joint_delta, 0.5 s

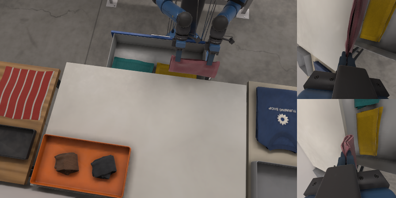R joints -31 -7 128 -15 -94 116, 436 -70 944, 50 0 -86, -87 0 -50, 7. L joints -25 -10 130 -12 -93 -69, 436 105 945, 51 1 -86, -86 0 -51, 7. Torso joints 707. Base. Camera 1055 -135 2039, -31 -6 -95, -14 99 -1

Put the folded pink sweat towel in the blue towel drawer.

R663439503575584369498 L369557391445521625498 B500500500
